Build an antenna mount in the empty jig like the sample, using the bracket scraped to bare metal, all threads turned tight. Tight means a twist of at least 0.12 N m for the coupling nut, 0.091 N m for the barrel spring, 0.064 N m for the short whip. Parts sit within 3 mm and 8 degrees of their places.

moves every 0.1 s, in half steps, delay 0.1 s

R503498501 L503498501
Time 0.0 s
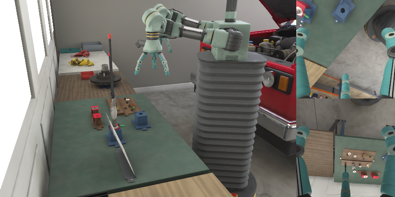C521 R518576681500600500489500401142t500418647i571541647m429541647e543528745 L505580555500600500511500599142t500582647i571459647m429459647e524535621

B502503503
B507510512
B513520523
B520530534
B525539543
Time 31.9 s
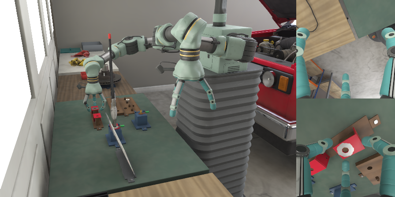C521 R424641587500600500573500568061t500464646i538522647m469518647e474562634 L531580446500600500464500593142t500582647i571459647m429459647e517535513

Rt500505500m505497500
Rt500505500m505497500
Rt500505500m505497500
Rt500505500m505497500
Rt500501500i498499500m502499499
Rt500505498i491495499m508495497
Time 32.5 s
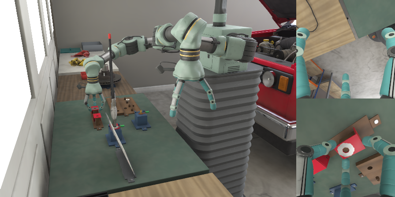C521 R424641586500600500573500568053t500471647i539523647m475515647e474562634 L531580446500600500464500593142t500582647i571459647m429459647e517535513

Rt500510496i485491497m513491494
Rt500513495i482489495m517489492
Rm515489493
Ri485492496m512488494
Rt500510497i488494497m507488497
Rm509491495
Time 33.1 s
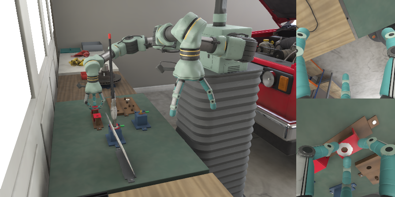C521 R424640587499600500573500568038t500476644i531517645m482514645e474561634 L531580446500600500464500593142t500582647i571459647m429459647e517535513

Ri489495498m510490495
Rt500509497i488494497m511489494
R504494500
R503476505
R502448506498500497500
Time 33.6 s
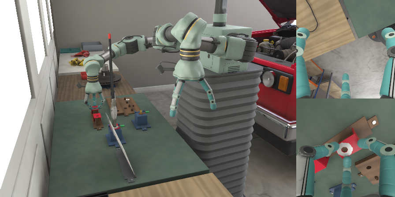C521 R424639587500600501573500568038t500476645i530517645m482514645e474560634 L531580446500600500464500593142t500582647i571459647m429459647e517535513

R505418504
R518414498
R540430491
R567456479
R594480469
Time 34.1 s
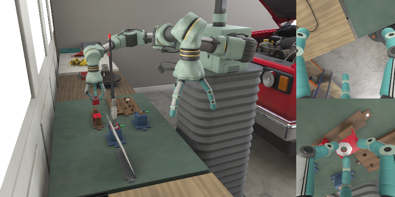C521 R428625587501600500573500568038t500476646i530516645m482513645e473552639 L531580446500600500464500593142t500582647i571459647m429459647e517535513

R616498459500498500500
R630506455
R636508454
R636508454
R635508452
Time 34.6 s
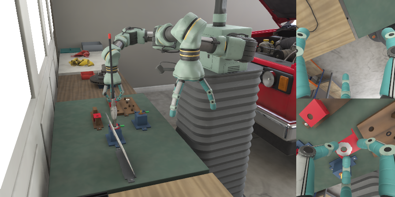C521 R458625576500600500572500569038t500476646i530516645m482513645e474550643 L531580446500600500464500593142t500582647i571459647m429459647e517535513

R635508452
R629510456
R617510461
R591512471
R558516482
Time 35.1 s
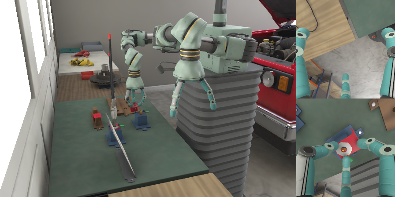C521 R486628566500600500572500569038t500476646i530516645m482513645e473554633 L531580446500600500464500593142t500582647i571459647m429459647e517535513

R530514491
R512508497
hold
hold
hold
hold
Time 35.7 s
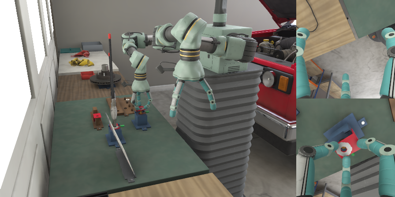C521 R489630564500600500572500569038t500476646i530516645m482513645e474556631 L531580446500600500464500593142t500582647i571459647m429459647e517535513

R501498502
R499498503
hold
hold
R501498502
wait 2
R503500501500498500500
R504504500501494502500
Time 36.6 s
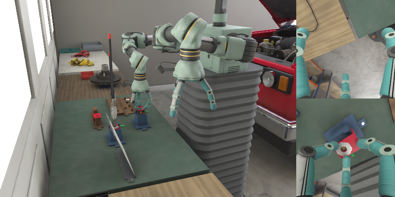C521 R489631564501600500572500569038t500476646i530516645m482513645e474556631 L531580446500600500464500593142t500582647i571459647m429459647e517535513

R504508500501492502500
R503510501
R503510501
R503510501
R503510501
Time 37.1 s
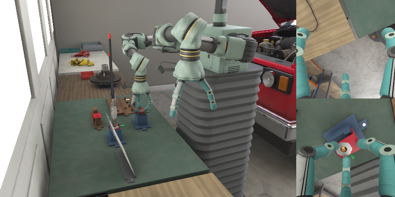C521 R489633564500600500570500572038t500476646i530516645m482513645e474557630 L531580446500600500464500593142t500582647i571459647m429459647e517535513

R502510503
R502510503
R502510503
R501508502
hold
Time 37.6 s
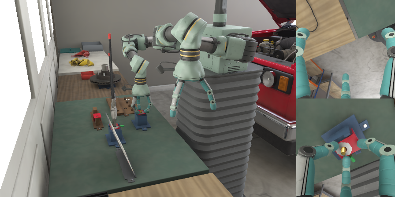C521 R489636564500600500570500572038t500476645i529517645m481513645e474559630 L531580446500600500464500593142t500582647i571459647m429459647e517535513

R503496501
hold
hold
hold
hold
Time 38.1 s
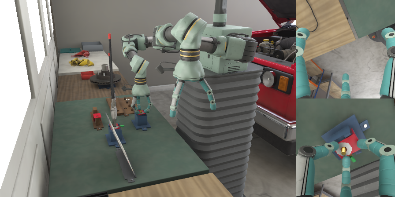C521 R489636564500600500570500572038t500476646i529517645m481513645e474559630 L531580446500600500464500593142t500582647i571459647m429459647e517535513

hold
Rt500507497i493496498m509493495
R504498502t500505498i495497499m507494497
Rt500504499i497499500m505495498
Rt500503499i498500500m503496498
R502498503t500502499i499500500m502497499
Ri500501500
Rt500501499i501501500m501497499
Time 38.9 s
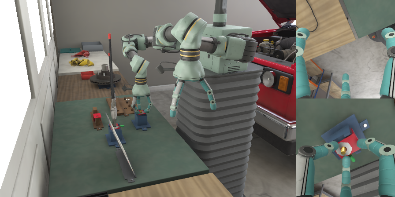C521 R489636564500600500570500572038t500475645i530516645m481513645e474559630 L531580446500600500464500593142t500582647i571459647m429459647e517535513

Rt500501500m501498499
Rt500496501i503502501m496501501
Rt500486501i507504501m486506501
Rt500480501i509505501m480510501
Rt500483500i507505500
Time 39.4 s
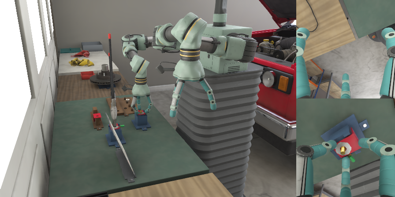C521 R489636564500600500570500572058t500463647i535520646m471517647e474559630 L531580446500600500464500593142t500582647i571459647m429459647e517535513

Rm489506500
hold
Rt500499500
Ri501500500
hold
R503496501
R503486501
R503478501
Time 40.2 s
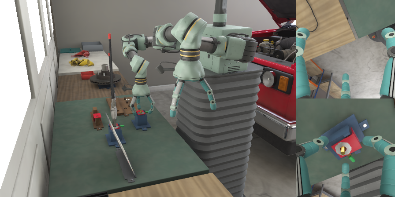C521 R489636564500600500570500572076t500454646i540523646m460523646e474559630 L531580446500600500464500593142t500582647i571459647m429459647e517535513

R501472502497500499500
R501474502
R501480502
hold
hold
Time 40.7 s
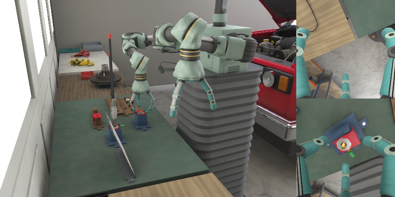C521 R489631564500600499570501572076t500454646i540523646m460523646e474556631 L531580446500600500464500593142t500582647i571459647m429459647e517535513

hold
R500486504503500501500t500504500i496498500m504498500
R499476513t500512500i490494500m510494500
R492478536503502501500i490494500m510494500
R484490565500506500500t500512500i490494500m510494500
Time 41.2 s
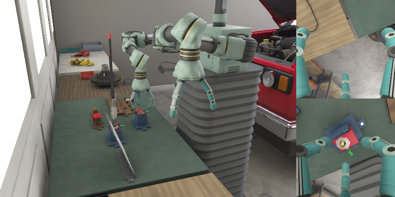C521 R489628566500600500570500571059t500463646i533519646m467519647e473553633 L531580445500600500464500593142t500582647i571459647m429459647e517535513

R473506600500508500500t500512500i490494500m511494500
R467516623500510500500t500512500i490494500m510494500
R464524637500510500500t500510500i490494500m510494500
R462526638500512500500t500503499i496498499m504498499
R460526639500512500500t500502500i498499500m503499500
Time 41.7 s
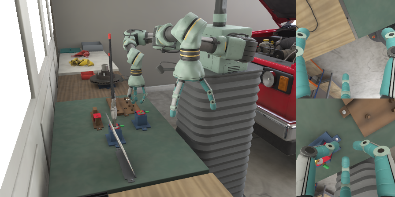C521 R481632593500600500575500566029t500478646i520511646m480511647e477554661 L531580446500600500464500593142t500582647i571459647m429459647e517535513

R462524638500512500500t500502499i498499499m503499499
R462524638501512502500t500504500i496498499m504498499
R464526637501512502500t500499500i499500500m501499500
R462526638503512501500t500502500i497498499m503498499
R463526635502512499500t500499501i500500501m499500501
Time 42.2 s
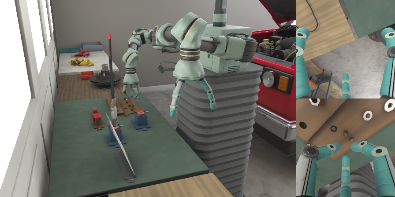C521 R472639626500600500581500558024t500479646i518510646m483510646e491556689 L531580446500600500464500593142t500582647i571459647m429459647e517535513

R463522625500510500500t500503499i498499499m502498499e556498569
R471522611500510500500i498499499m502498499e549500554
R479520579t500499501i501500501m499501501e529500531
R488520548501504502500t500498501
R496512519
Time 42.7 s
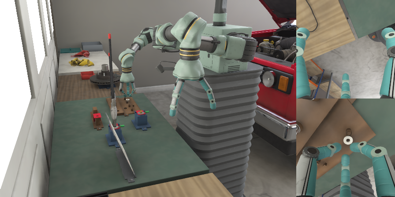C521 R465645649500600500585500553023t500480647i517510646m483510646e501556702 L531580446500600500464500593142t500582647i571459647m429459647e517535513

hold
R502498499
hold
hold
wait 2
R502496496
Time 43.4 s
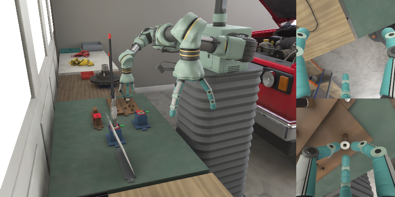C521 R465646650500600500585500552025t500479647i518510647m483510647e501556702 L531580446500600500464500593142t500582647i571459647m429459647e517535513

R504494495
hold
hold
hold
R504508500
R504518500
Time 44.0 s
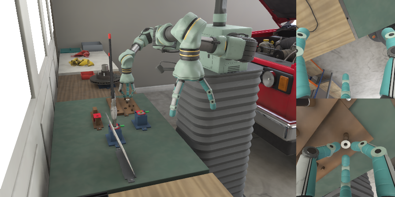C521 R465645649500600500585500552025t500479647i518510647m483510647e501556702 L531580446500600500464500593142t500582647i571459647m429459647e517535513

R504526500
R502524499
R502516499
hold
hold
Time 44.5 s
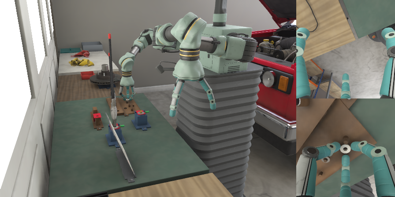C521 R465651649500600500585500552025t500479647i518510647m483510647e500558701 L531580446500600500464500593142t500582647i571459647m429459647e517535513

hold
Rt500505500i495498500m505497500
hold
Rt500505500i495497500
Rt500505500i495497500m505497500
Rt500503499i496498498m504497498
Rt500505497i492495495m508495495
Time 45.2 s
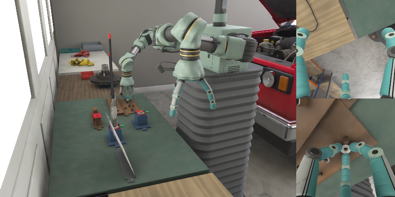C521 R465650649500600500585500552016t500485647i514508648m486508648e500558701 L531580446500600500464500593142t500582647i571459647m429459647e517535513

hold
Rm506497496
Rt500503499i494497498m506497498
Rt500504499i493497497m507497497
Rt500505498i492496496m508496496
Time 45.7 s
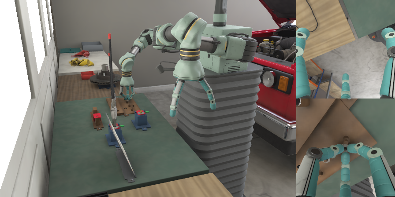C521 R465650649500600500585500552008t500488645i511506645m490506645e500558701 L531580446500600500464500593142t500582647i571459647m429459647e517535513

Rt500506497i491495495m509495495
R503490498
R505472497499500498500
R509456480499496498500
R514448455500488500500
R525454420500476500500
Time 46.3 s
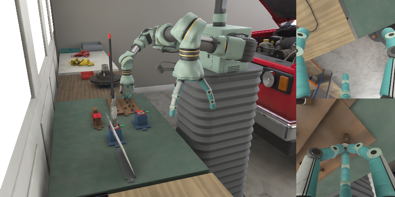C521 R465645647501600500584500554008t500488645i511506645m490505645e500556701 L530580446500600500464500593142t500582647i571459647m429459647e517535513

R535462388500466500500
R541468367500460500500e430492412
R542470357500458500500e425488396
R542470357500460500500
R546472360500466500500
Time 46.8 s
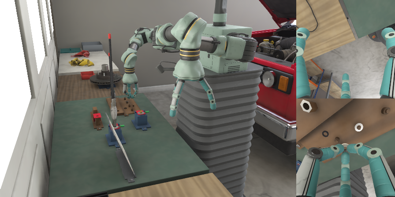C521 R473638620500600500566500575008t500488645i511506645m490505645e485554682 L531580446500600500464500593142t500582647i571459647m429459647e517535513

R546472360500476500500
R545472358498486501500
R545472358
R545472358
R543474366499500498500
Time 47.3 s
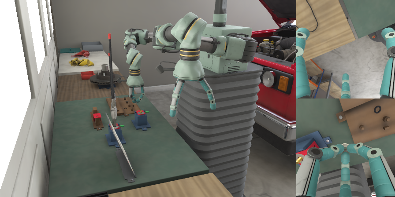C521 R482632590500600500554500584008t500488645i511506645m490505645e476553657 L531580446500600500464500593142t500582647i571459647m429459647e517535513

R539478378
R530486405
R521500439
R512506471
R506506491
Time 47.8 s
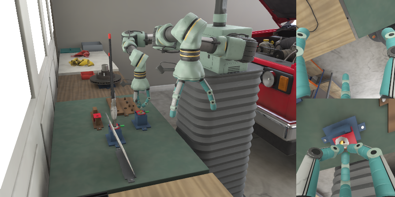C521 R490629564501600500554499584008t500488645i511506645m490505645e474554630 L531580445500600500464500593142t500582647i571459647m429459647e517535513

hold
hold
R501498502
hold
hold
hold
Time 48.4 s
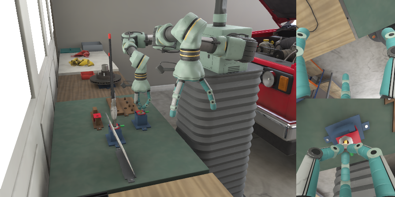C521 R490630563501600500554500584008t500488645i511506645m490505645e474555629 L531580446500600500464500593142t500582647i571459647m429459647e517535513

R500498504
hold
R500498504
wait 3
R501500502501500502500
R501504502
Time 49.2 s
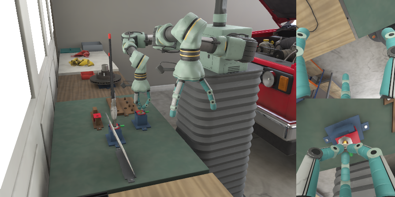C521 R489630563501600500554500584008t500488645i511506645m490505645e474555630 L531580446500600500464500593142t500582647i571459647m429459647e517535513

R501508502
R504510502
R504510502
R504510502
R502510503
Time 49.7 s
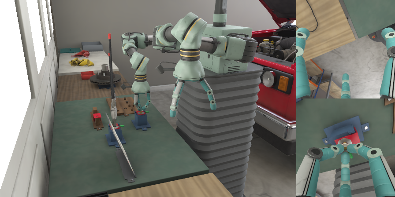C521 R489632563500600500554500584008t500487645i511506645m490505645e474556629 L531580446500600500464500593142t500582647i571459647m429459647e517535513

R501512502
R501512502
R503510501
R504508502
R502498503
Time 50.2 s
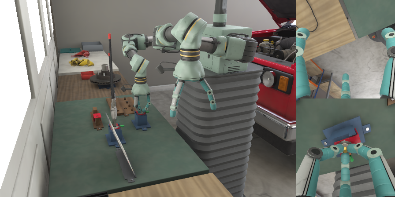C521 R489635563500600500554500584008t500488645i511506645m490505645e474558629 L531580446500600500464500593142t500582647i571459647m429459647e517535513

hold
hold
hold
hold
hold
hold
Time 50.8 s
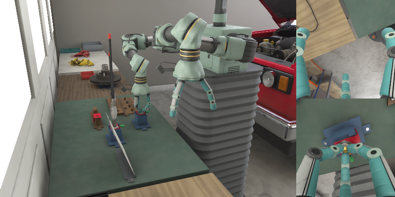C521 R489635563500600500554500584008t500487645i511506645m489505645e474558629 L531580446500600500464500593142t500582647i571459647m429459647e517535513

R504496502
R504494502
hold
R504496502
hold
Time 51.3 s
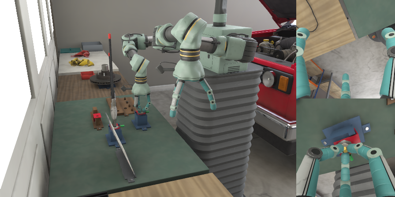C521 R490634563500600500554500584008t500487645i511506645m490505645e474557629 L531580446500600500464500593142t500582647i571459647m429459647e517535513

R504498502
R504500502
R504504502
R504506502
R504506502
R504504502
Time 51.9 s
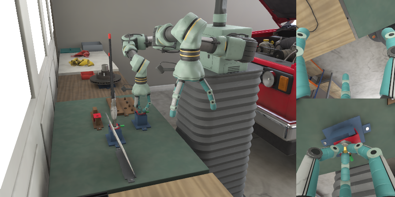C521 R490635563500600500554500584008t500487645i511506645m490505645e474558629 L531580446500600500464500593142t500582647i571459647m429459647e517535513

hold
R502496503500500500500
hold
hold
hold
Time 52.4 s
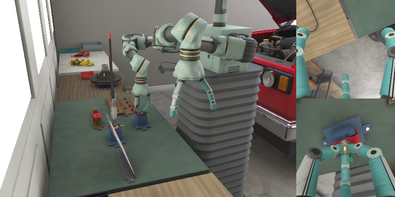C521 R490635563500600500554500584008t500487645i511506645m490505645e474558629 L531580446500600500464500593142t500582647i571459647m429459647e517535513

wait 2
R504498502t500505498i493496496m508497496
Rt500500499i498500498m502500498
Rt500495501i504503501m496503501
Rt500494501i506504501m493505501
Rt500494502i507504502m493505502
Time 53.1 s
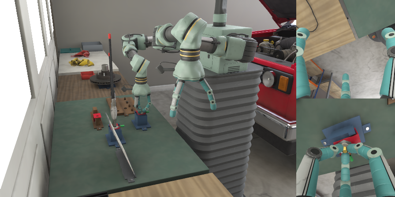C521 R490635564500600500554500584012t500485645i512507645m489506645e474558629 L531580446500600500464500593142t500582647i571459647m429459647e517535513

Ri504503501
Rm498501501
hold
R501492502t500501500
R501484502
R501478502
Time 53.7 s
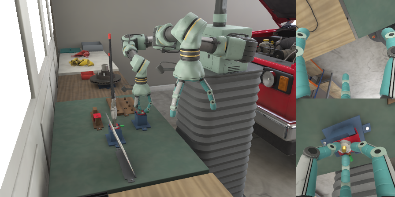C521 R490635564500600500554500584024t500480647i517510646m483510647e474558629 L531580446500600500464500593142t500582647i571459647m429459647e517535513

R501476502
R501480502
hold
hold
hold
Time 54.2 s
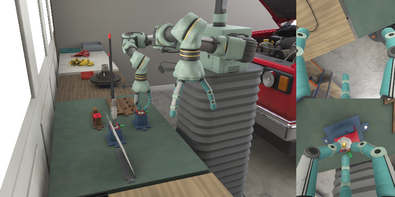C521 R490631564500600500554500584023t500481647i517510646m483510647e474555630 L531580446500600500464500593142t500582647i571459647m429459647e517535513

R500484504t500497499i502501500m499501499
R499474513499496498500
R490476537499486498500t500498500m499501500
R479492568500476500500
R467508601500466500500
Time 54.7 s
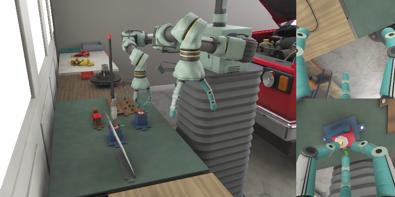C521 R488628569500600500548500588027t500478647i519511646m482511647e473552636 L531580445500600500464500593142t500582647i571459647m429459647e517535513

R460518623500458500500
R455524638500452500500
R454526640500450500500
R454528640500450500500
R455526638503450501500
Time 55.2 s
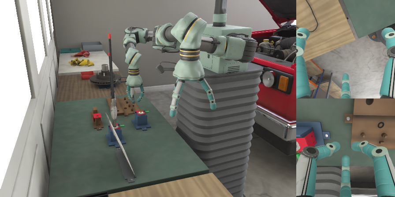C521 R478633597500600500517500599027t500479647i519511646m482511647e477551660 L531580446500600500464500593142t500582647i571459647m429459647e517535513

R455526638503450501500
R455526635501450502500
R458526628500454500500
R463524613500460500500
R473522581500470500500
